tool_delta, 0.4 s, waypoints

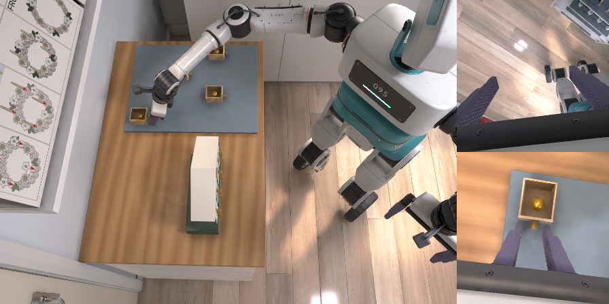R -325 1251 670, -37 93 2, 4 0 100, 36. L 414 943 169, 0 100 0, -65 0 76, 128. Base. Camera 2126, -3 92 39, 100 3 0

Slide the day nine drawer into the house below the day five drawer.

R500500500500500500464
